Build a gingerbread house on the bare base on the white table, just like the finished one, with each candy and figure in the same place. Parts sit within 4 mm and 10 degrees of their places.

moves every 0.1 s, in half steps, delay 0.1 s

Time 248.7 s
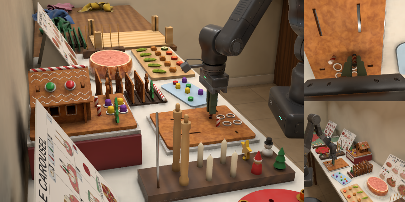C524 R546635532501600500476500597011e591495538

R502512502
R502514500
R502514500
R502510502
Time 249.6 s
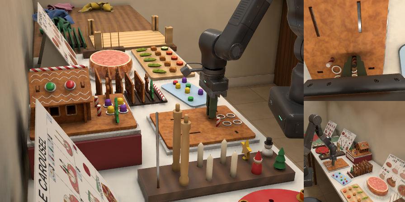C524 R546637532501600500476501597011e589497537

hold
R500498500
hold
R500500500500500502500
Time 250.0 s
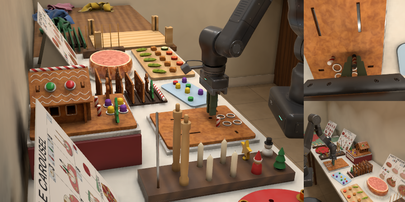C524 R546636532501600500476500597011e590496538

R498502500497500510500
R496504500495500518500
R498504500497500514500
R500506500500500506500
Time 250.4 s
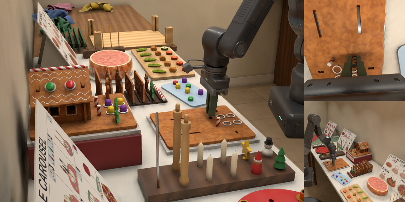C524 R545636532493600498476500597011e591495538

R502510500
R502512502
hold
hold
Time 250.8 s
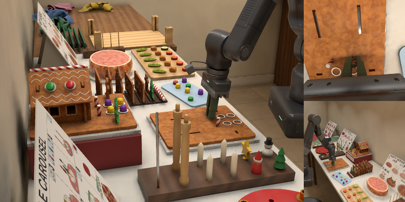C524 R545639532491600498476500597011e589496536

hold
R502500500500500500511
hold
hold
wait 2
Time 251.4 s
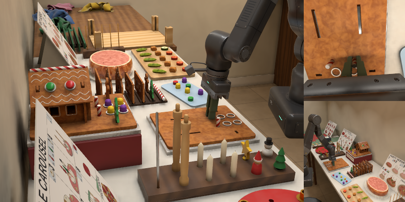C524 R545639532491600498476500597011e589496536

hold
hold
hold
R502474502
R503448508500500500512
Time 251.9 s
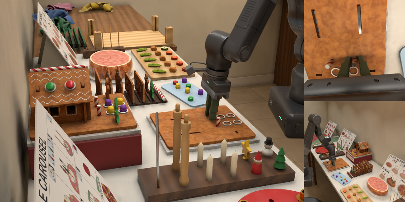C524 R545637532491600498475500597022e591495537

R500444532
R492454562500500498500
R482468587500500496500
R477480603502500496500
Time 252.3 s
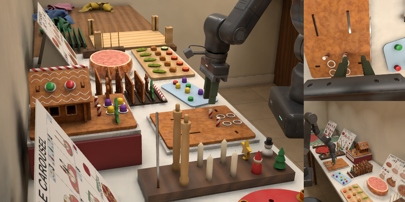C524 R544627542492600498475500597034e598491545

R475490609502498496500
R475496609502498494500
R474500611502500494500
R474506611502500496500
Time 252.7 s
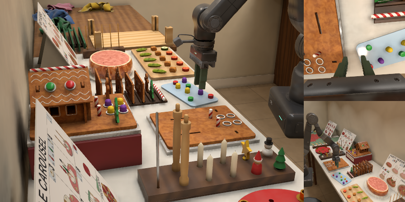C524 R539625565496600498475501597034e595491556

R475514607504500496500
R477520599504500496500
R481524575
R489526547502500498500
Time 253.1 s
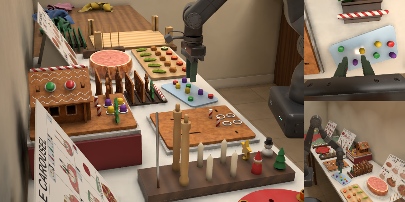C524 R534628588499600499475501597034e587494566

R497518522
hold
hold
hold
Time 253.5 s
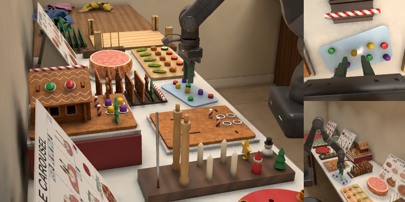C524 R533631592500600500475500597034e582497569

hold
hold
hold
R502500498
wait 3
R498522498
R498544498
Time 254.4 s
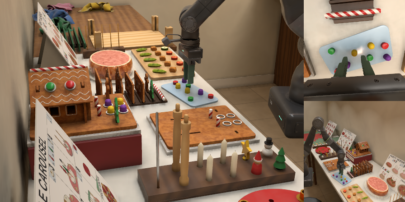C524 R533632592500600500475500597034e582497569

R498544500
R500532500500502500500
R502518500
hold
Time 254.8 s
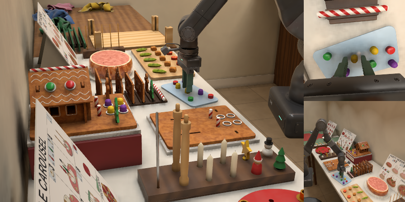C524 R532640592500600500475500597034e574502570

hold
hold
R502498500500500500482
hold
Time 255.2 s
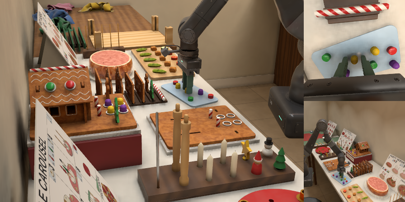C524 R533641592500600500475500597034e574502570

hold
hold
hold
hold
R505480484
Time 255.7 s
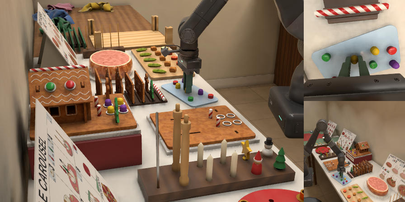C524 R533641592500600500475500597018e574502570

R512462465
R527458434
R536466406
R542474391
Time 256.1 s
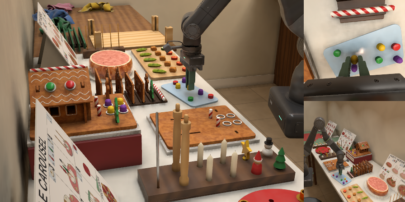C524 R536634581500600500475500597018e583496562

R542480389
R544484389
R544488387
R542492387
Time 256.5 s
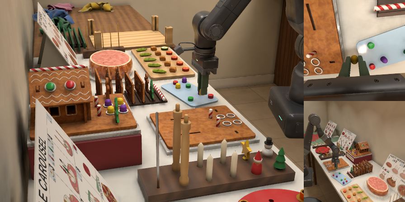C524 R544630559500600501476499597018e591492553

R542494387
R542502389
R541508395
R532516418498500498500
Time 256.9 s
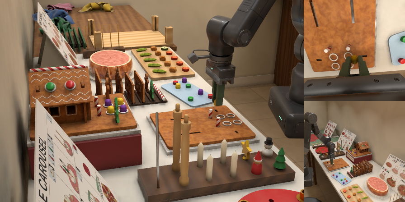C524 R553630531500600501476499597018e600491539

R520522447
R510516475
R505506492
hold
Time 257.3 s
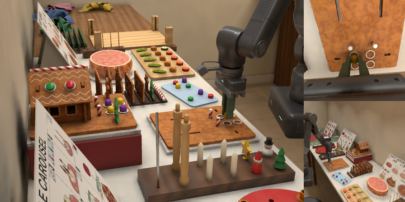C524 R557633521501600501476500597018e599493533

hold
hold
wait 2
R500500504
hold
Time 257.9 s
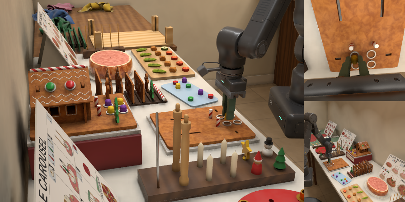C524 R557633521501600500476500597018e599493534

hold
hold
R502510500
R502520502
R502520502
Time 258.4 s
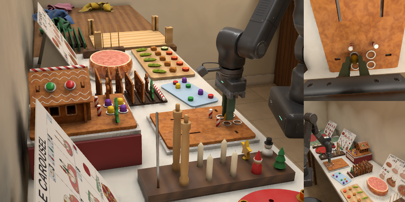C524 R557635521501600500476500597018e597494532

R502516502
hold
hold
hold
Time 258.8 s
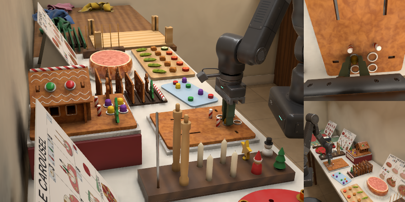C524 R557638521501600500476500597018e595495531

R500500500500500500512
hold
hold
hold
hold
